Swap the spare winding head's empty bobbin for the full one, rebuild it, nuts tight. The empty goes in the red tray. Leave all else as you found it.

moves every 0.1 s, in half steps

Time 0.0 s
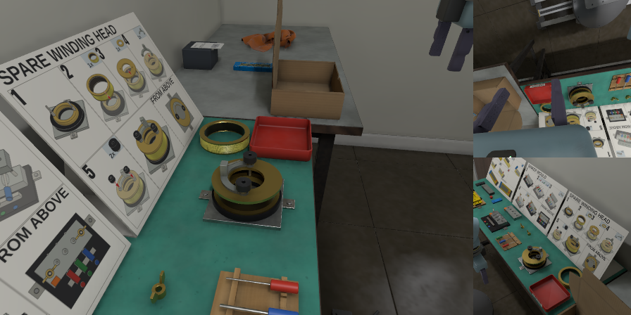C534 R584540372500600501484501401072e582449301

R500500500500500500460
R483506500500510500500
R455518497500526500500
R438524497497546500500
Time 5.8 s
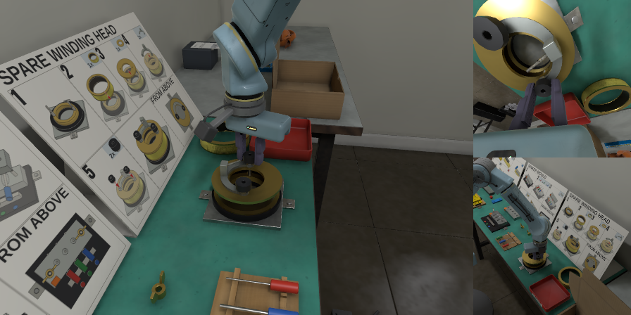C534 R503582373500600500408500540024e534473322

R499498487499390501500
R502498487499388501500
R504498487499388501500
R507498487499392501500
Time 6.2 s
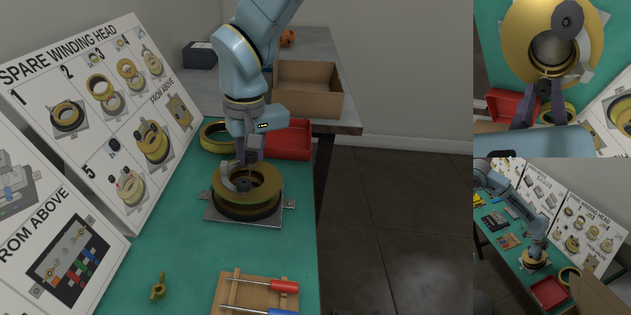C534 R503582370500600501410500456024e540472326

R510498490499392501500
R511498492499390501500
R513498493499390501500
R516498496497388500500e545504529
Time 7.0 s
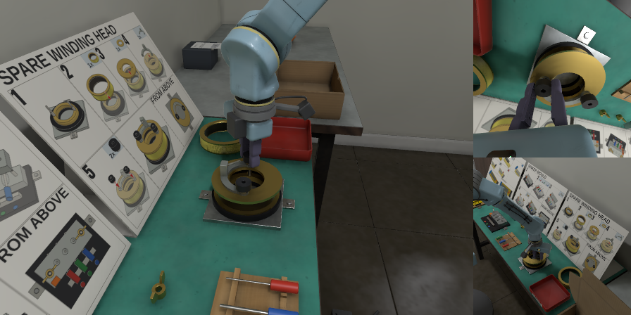C534 R508582369500600501554501416024e557474336

R510498507499406499500e532512524
R507498507500426500500e525510520
R506498506500458500500e514506509
hold
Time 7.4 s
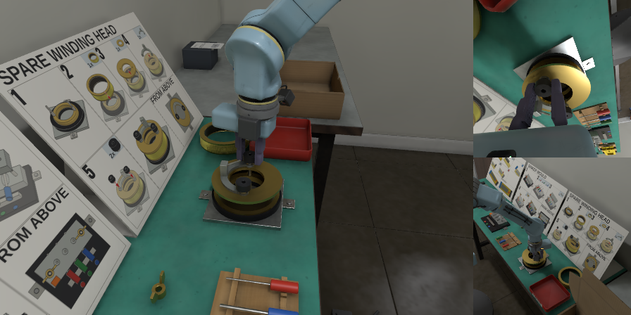C534 R509582370500600500591500458024e562476340

hold
hold
R506498500500502500510
R509500497499508499507
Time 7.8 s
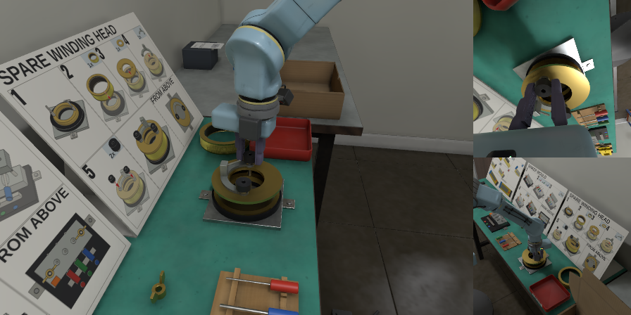C534 R509581370500600500591500458027e562476340

R506500494499534499500
R497500491500564500500
R492500491500588500500
R490500490500604500500
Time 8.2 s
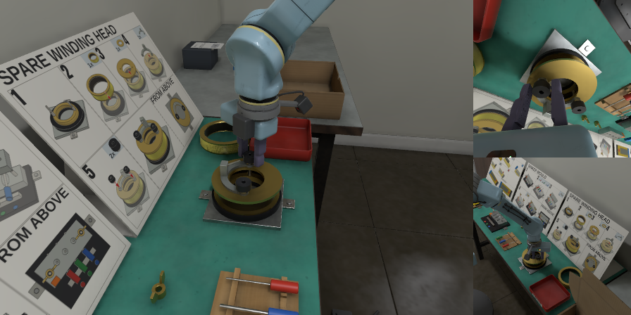C534 R509581368500600500557500418031e559474337

R486502491500608500500
R484500496501610499500
R486500500501610499500
R484500501499614499500
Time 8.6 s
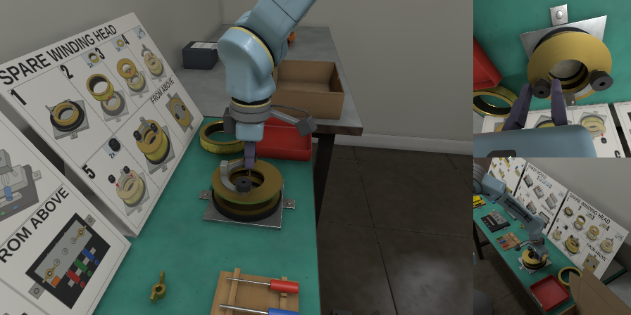C534 R506582367500600500477500403031e550472331

R486498506500612500500
R487500510501612499500
R490500510500610497500e468504484
R493500513499612499500
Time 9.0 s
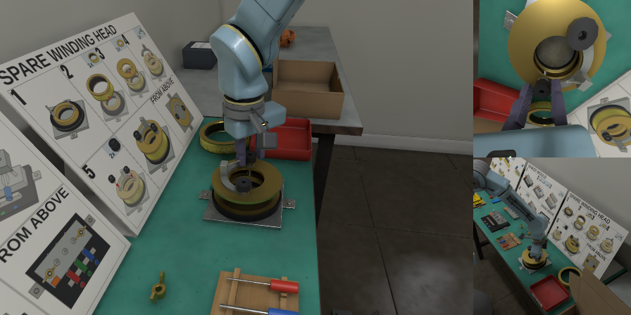C534 R503581370500600500411500454031e542472327

R496500513500610500500
R497500514500610500500
R500502514500610500500
R504502516500610497500
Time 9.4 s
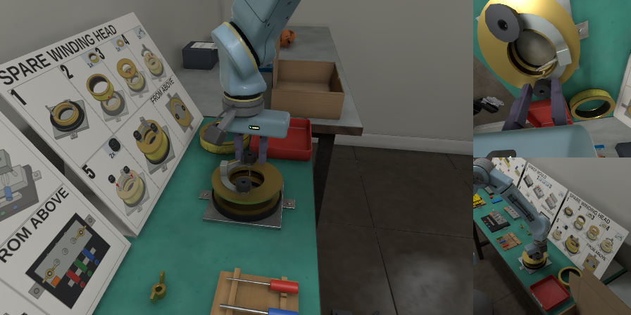C534 R503582373499600500407500537031e535473323

R507500513500610497500
R508500511500608500500
R511500509500610500500
R514500506500610500500e475506483
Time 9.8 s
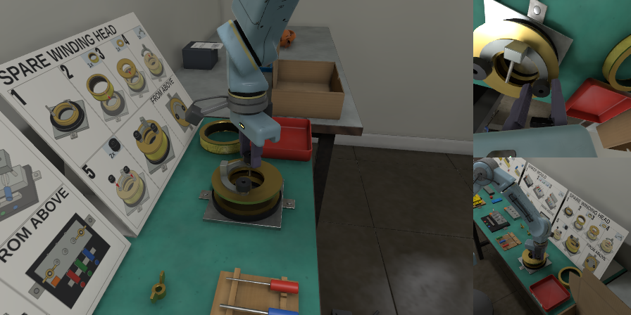C534 R505581375500600500466500594031e527475319

R516500502500610500500e473506481
R516500502499610499500e470510479
R513502496499610499500e468512476
R514500494501608499500e468512473
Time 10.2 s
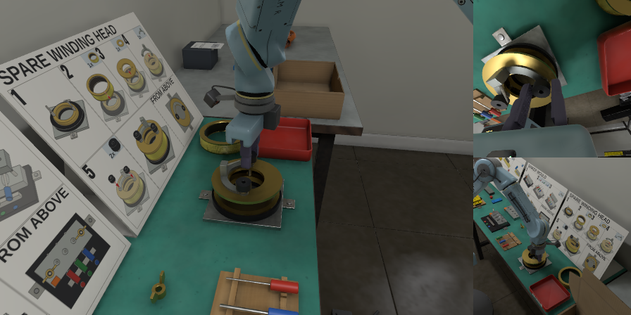C534 R508581375500600500548501588031e521477314

R510500493501596499500
R506500492500574500500
R503500494500542500500
hold
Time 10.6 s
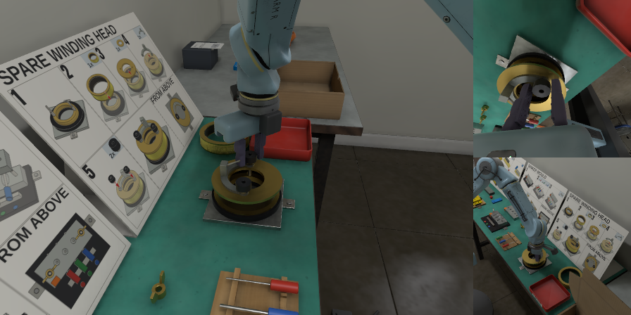C534 R509581373499600500582500558031e516479309

hold
hold
R499500499500500500469
R497500500500494500500
R496500501500468500500
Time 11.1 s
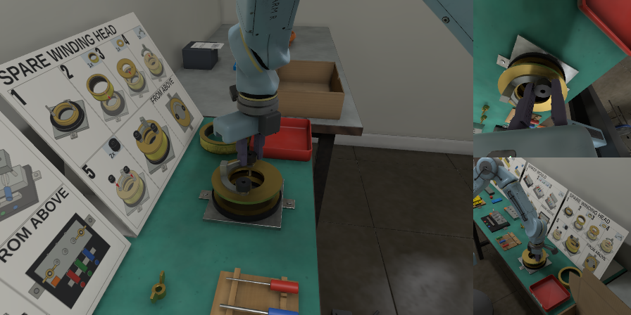C534 R509581373500600500581500559025e515479309

R494500506500438500500
R493500507500412500500
R491500506500396500500
R490500504500390500500
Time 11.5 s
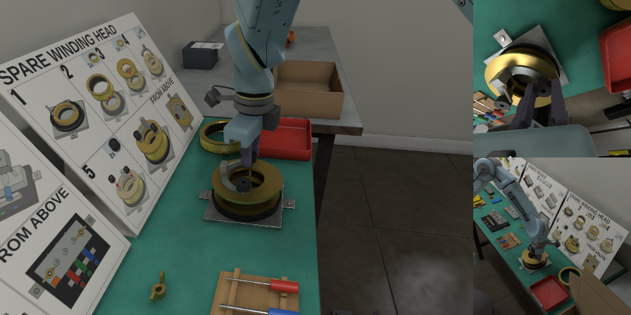C534 R507581374500600500532500595024e521477313

R489500503499390501500
R489500500499390501500e539488529
R489500497499390501500
R490500493499392501500
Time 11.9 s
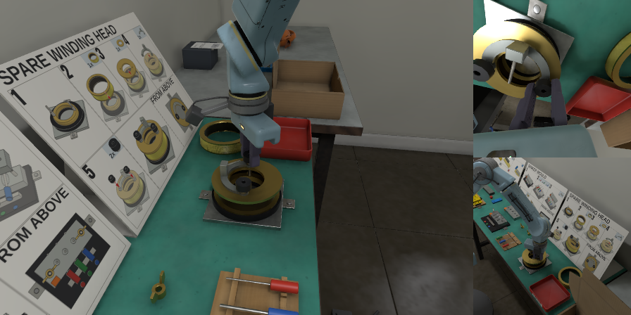C534 R505581374500600500450500587024e528475319

R492500491499388501500
R493500490499388501500
R496500490499390501500
R499500487499390501500
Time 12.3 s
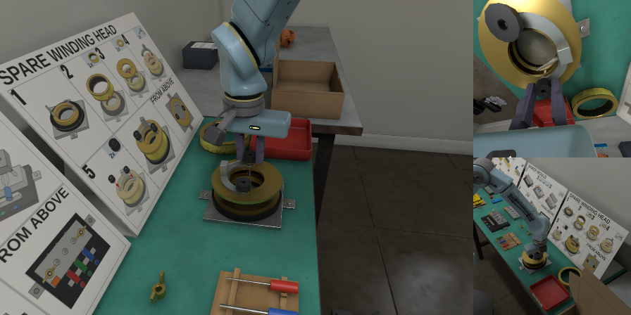C534 R503581372500600501402500519024e535473323

R502500487499390501500
R504500487499392501500
R506498489499390501500e542496526
R509498492497390500500
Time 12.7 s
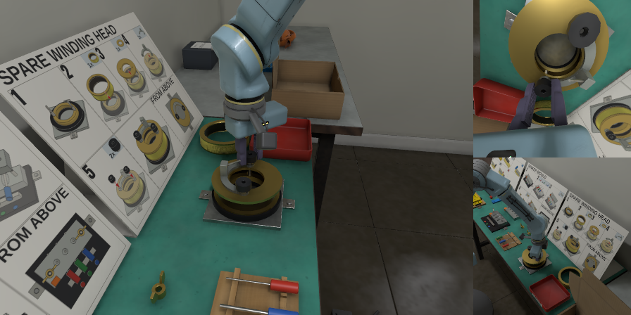C534 R504581370500600501421501439024e543472327

R511498492497390500500
R511498494499388501500
R513498496499388501500
R514498500499390501500
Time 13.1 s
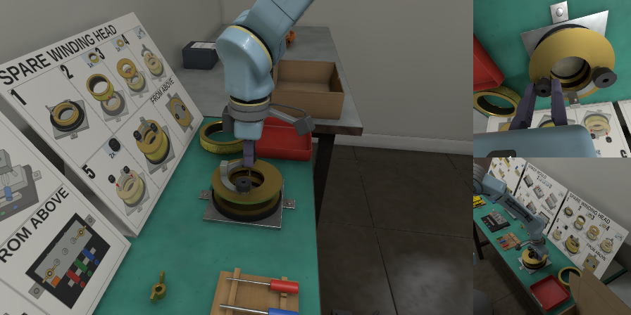C534 R506581368500600501493501400024e551472332

R513498502499390501500
R513498504497390500500
R513498507497392500500
R510498507497406500500
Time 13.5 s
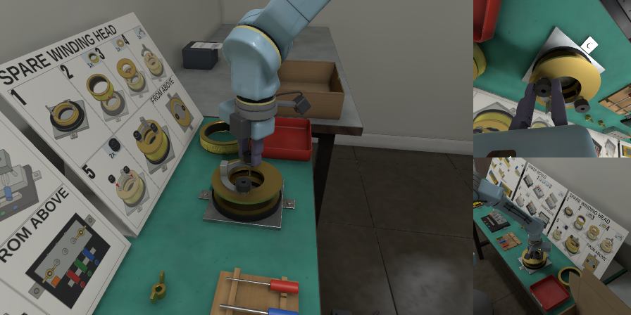C534 R508581369500600500570500428024e558474337

R507498507497424500500
R504498504500456500500
hold
hold
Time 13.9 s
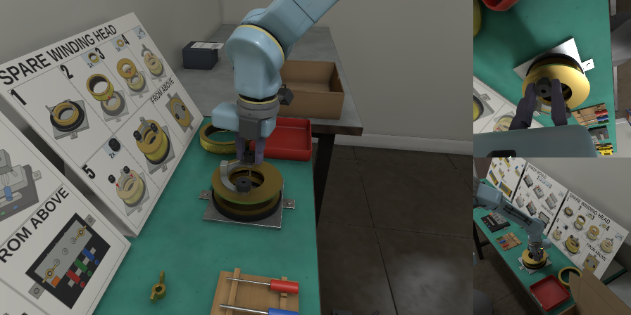C534 R509581370500600500591500459024e561475340

R506498500500502500510
R507500499499508499507e507500501
R506500494499534499500
R497500491500562500500
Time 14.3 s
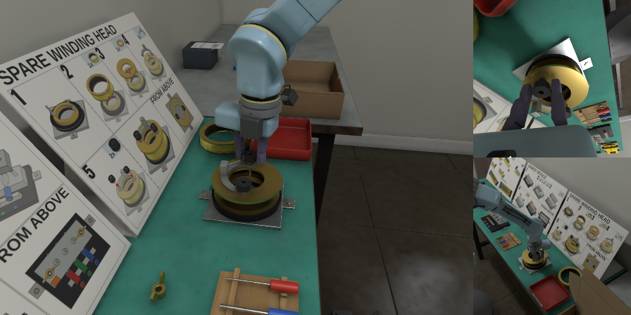C534 R510581370500600500586500449031e562475340

R490500490500588500500
R489500491500604500500
R486502494501610499500
R486500494501610499500
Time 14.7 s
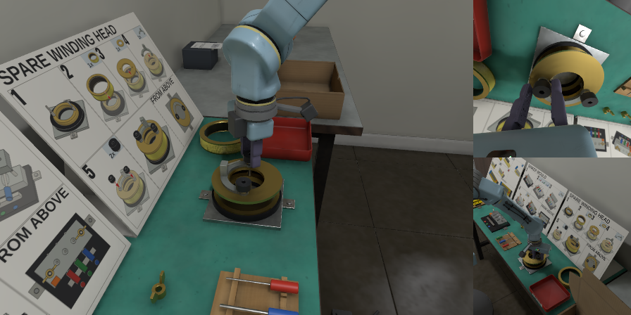C534 R507581368500600500528500404031e554472334

R484500498500610500500
R486500503499610499500
R486500506500612497500e465500481
R487500507501612499500
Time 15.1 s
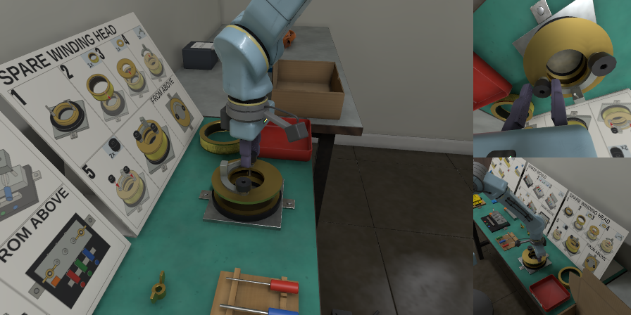C534 R504581368500600500448500415031e546472329

R490500510500612500500
R490500513500610500500
R494500514500612497500
R497500514500612497500
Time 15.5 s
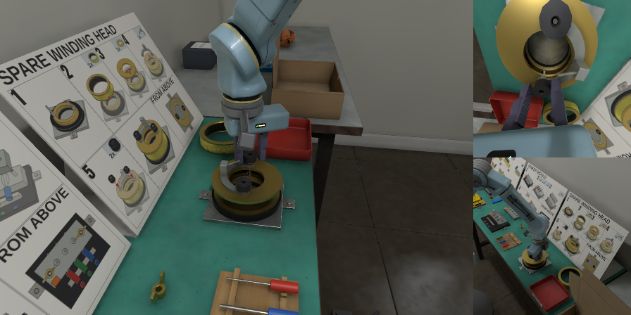C534 R502581371500600500401500484031e538473325

R503500514500610500500
R506500514500610500500
R507500513500612500500
R508502511501610499500e473508484
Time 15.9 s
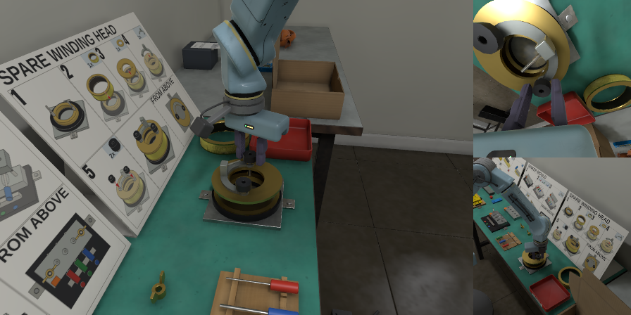C534 R503581374500600500423500564031e531474321

R511500509500608497500
R514500506500610500500
R514500503500610500500
R516500502500610500500
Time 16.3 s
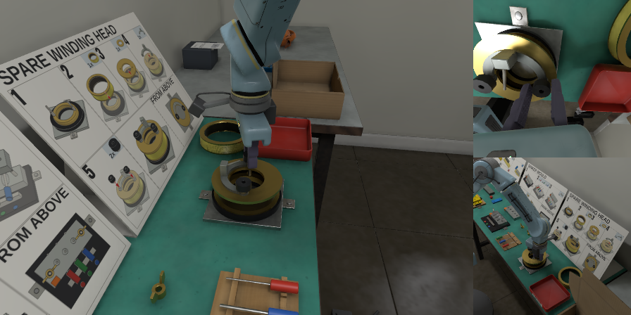C534 R506581375500600500497500600031e525476317

R514500497500610500500
R513502493499608499500
R509502492499594499500
R506500492501576499500e478508480
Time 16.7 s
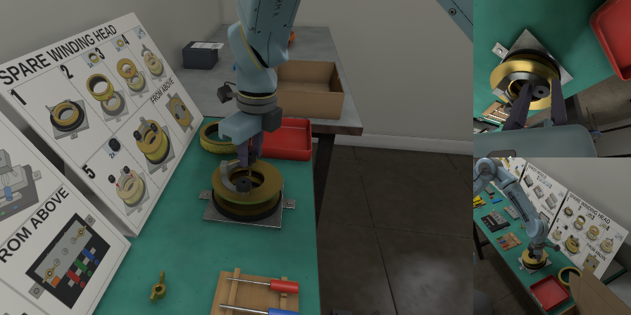C534 R509581374500600499569501572031e517479311

R503500494501544499500
R501500499
hold
hold
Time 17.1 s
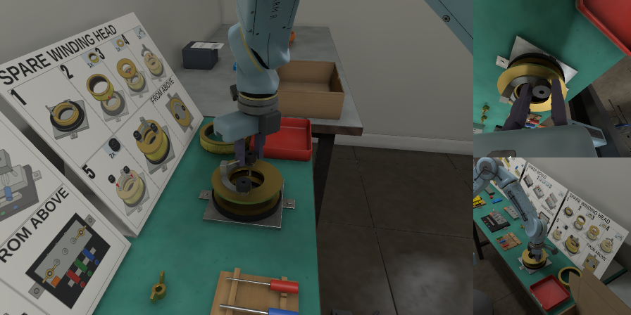C534 R509581373500600500582500557031e516479309

R499500499500498500469
R497500497500494500500
R496498501500468500500
R496498504500438500500
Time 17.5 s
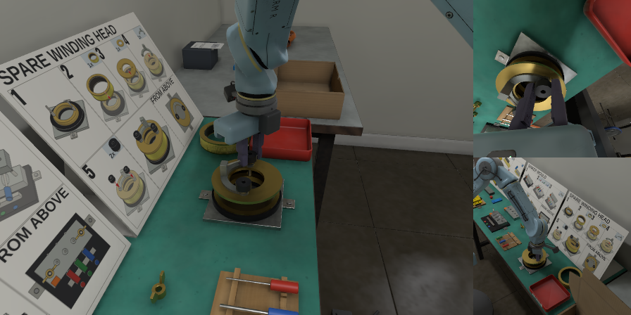C534 R508581373500600500571500570024e516479310

R494498506499412501500
R491498506499396501500
R490498504500392503500
R490498501500390503500
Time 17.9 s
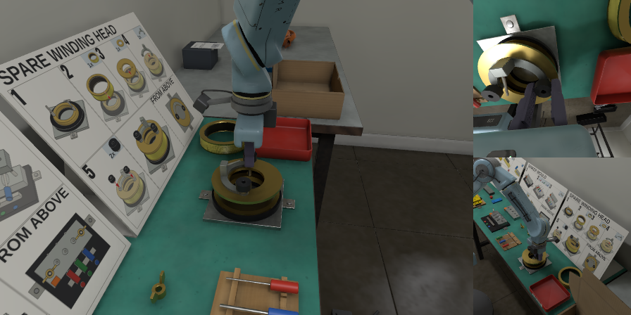C534 R506581374500600500501500600024e523476315

R490498499499390501500
R490498496499388501500
R492498494499390501500e538490524
R492498491499386501500e539490526
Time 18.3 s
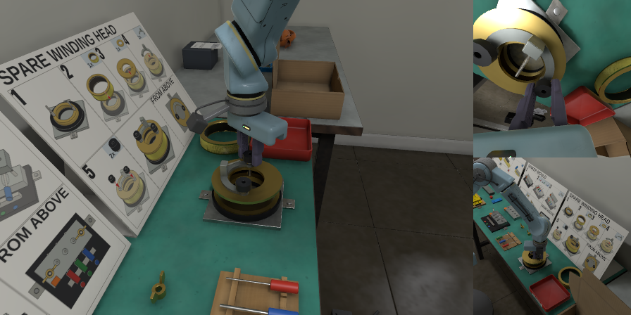C534 R504581373500600500425500566024e530474320

R493498490499388501500
R497498489499392501500
R499498487499390501500
R502498487499388501500
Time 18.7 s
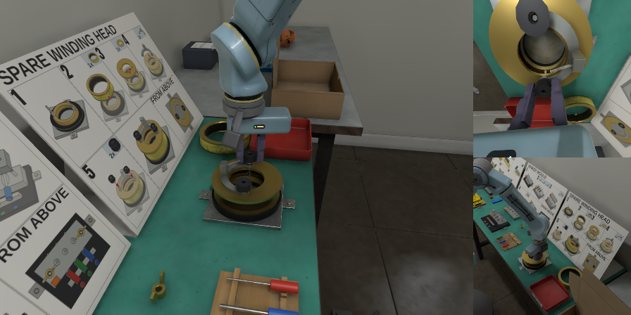C534 R503581371500600500401500488024e537472324

R504498487499388501500
R506498489499390501500
R509498492499390501500
R510498493499390501500
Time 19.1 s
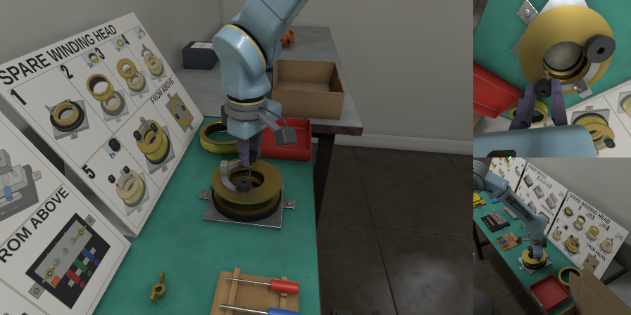C534 R504581369500600500444500417024e544472328

R511498494499390501500e542502526
R513498496499388501500e544504527
R513498499499390501500e542506526
R513498502499390501500
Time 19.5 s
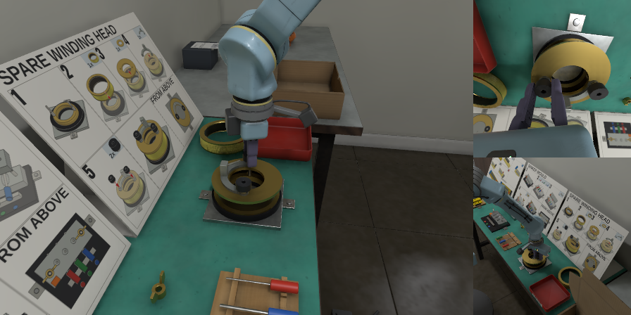C534 R507581368500600501525501403024e553472334

R513498504497390500500
R511498506497392500500
R508498506499408501500
R507496507499426501500
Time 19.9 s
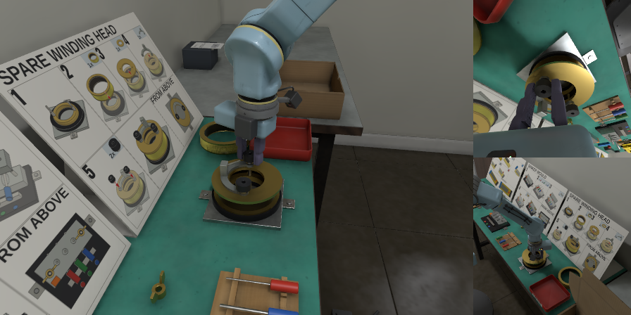C534 R509581370500600500585500447024e560475339

R504496504499458499500
R501496501500486500500
R503498500
hold
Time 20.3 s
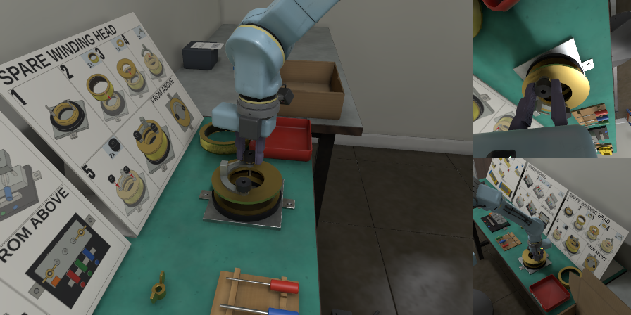C534 R509581370500600500591501459024e562476340

R503498500499502499510
R504498499499502499507
R506500497500506500500
R501500493500532500500
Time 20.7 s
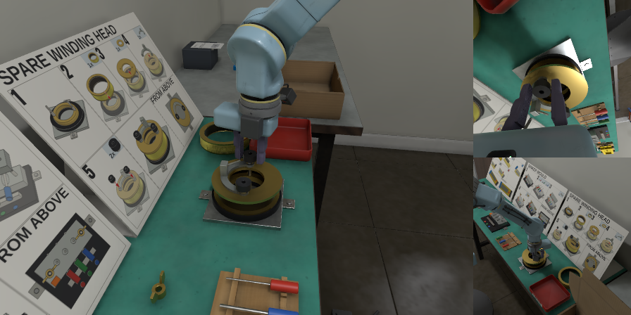C534 R510581370500600500589500454031e562475340

R497500491500562500500
R490500490500588500500
R489502491500604500500
R487500493501610499500e468492479
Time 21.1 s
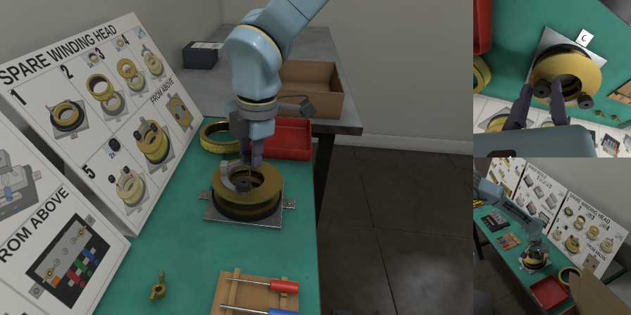C534 R508581368500600500539500408031e556473335

R486500494501610499500e466494480
R484500498500612500500e462494478
R484500501500610500500
R486500506499612499500
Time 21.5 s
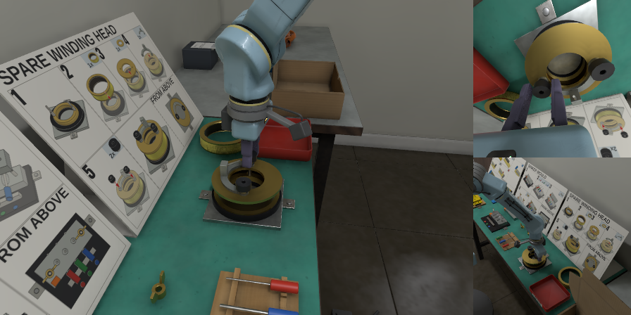C534 R505581368500600500456500410031e548471331

R486500508499610499500
R490500513501610499500
R493500513501608499500
R496500513500612500500
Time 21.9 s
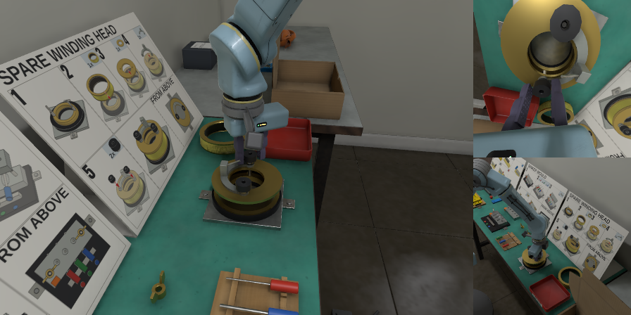C534 R503581370500600500407500464031e540472326

R497500514500610500500
R500500514499610499500
R504502513499608499500
R507500513501608499500e475508486
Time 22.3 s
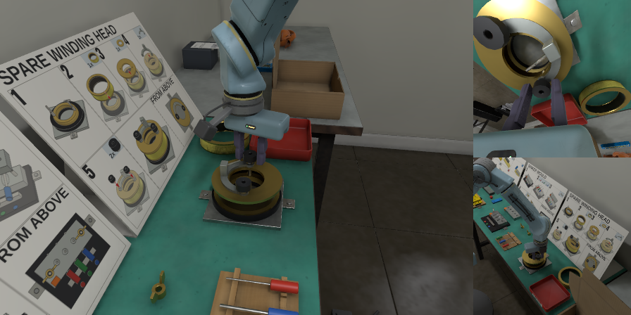C534 R503581373500600500416500554031e533474322

R508498511501610499500
R513500510500612500500
R514502506500610500500
R516502502499612499500
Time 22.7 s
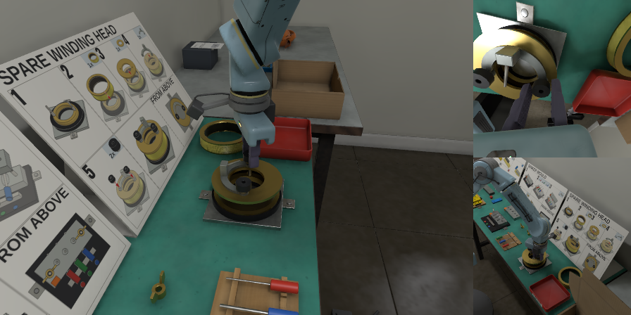C534 R505581375500600500475500597031e527475318

R514500500499612499500
R514500497500612500500
R514500494501608499500
R510500493500592497500e475510477
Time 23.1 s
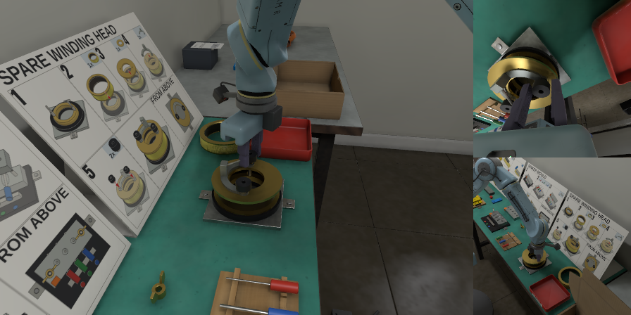C534 R509581374500600500563500577031e519478312

R506500492500576500500e479508481
R503500494500544500500e487504487
hold
hold
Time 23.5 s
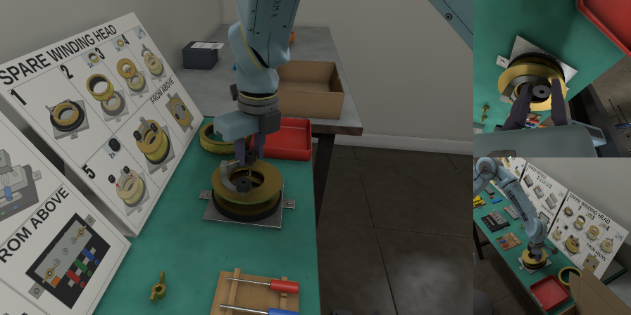C534 R509581373500600500582500557031e516479310

hold
R499500499500500500469
R497500500500494500500
R496500501500468500500
R496500504500438500500
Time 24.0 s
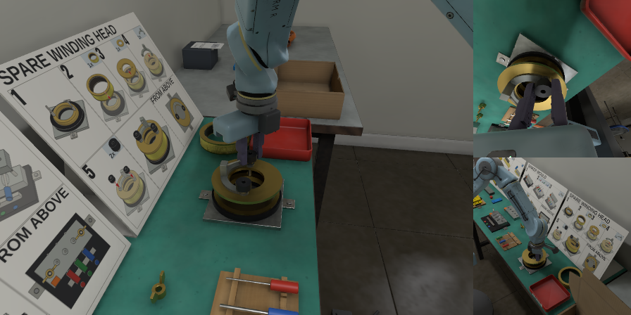C534 R509581373500600500576500565024e517479310

R493500504500412500500
R491500506500398503500
R489500503499390501500
R490500501499390501500
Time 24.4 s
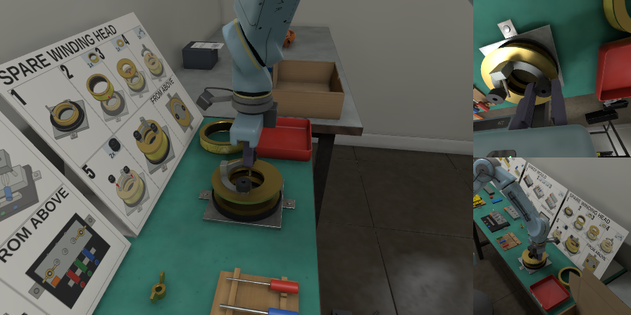C534 R507581374500600500511500599024e523476315

R490500499499390501500
R490500496499390501500
R490500493499390501500
R492500491499386501500e537490526
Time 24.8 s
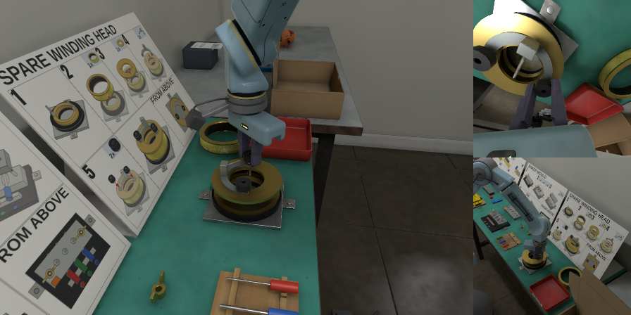C534 R504581374500600500441500581024e530474320

R493500490499388501500e539492526
R496500490499390501500
R499498487499390501500
R502498487499388501500
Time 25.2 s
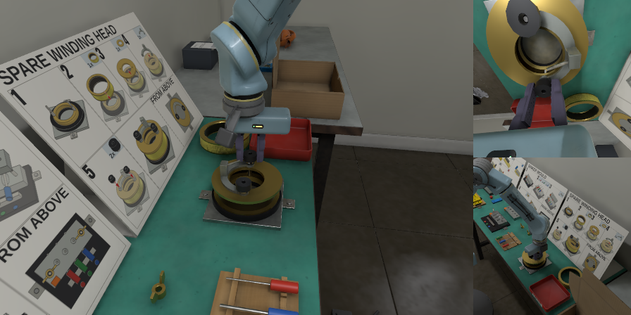C534 R503581371500600501400500498024e538472324

R503498489499390501500
R506498489499390501500
R509498492499392501500
R510498493499390501500
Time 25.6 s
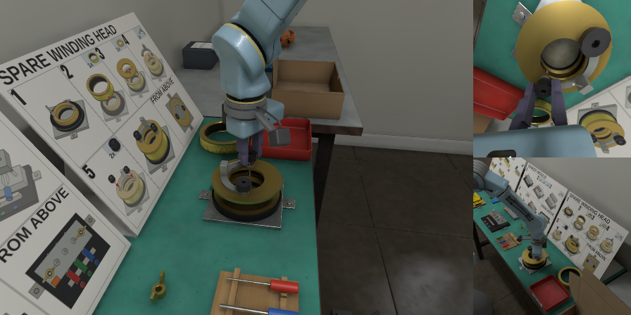C534 R504581369500600501435500424024e545472328

R511498494499388501500
R511498497497390500500
R513498499497390500500e542506529
R513498502499392501500e544508530
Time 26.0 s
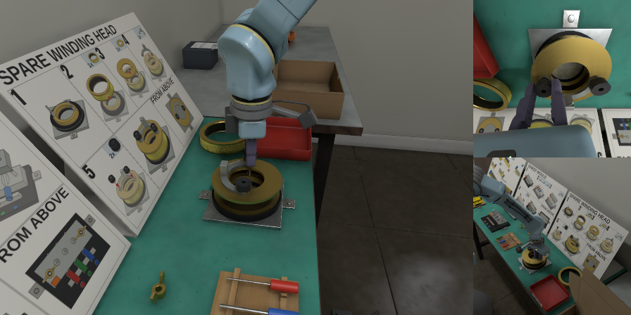C534 R506581368500600500505500400024e553472333

R513498504499390501500
R511498506497390500500
R508498506497404500500
R506498506499424501500
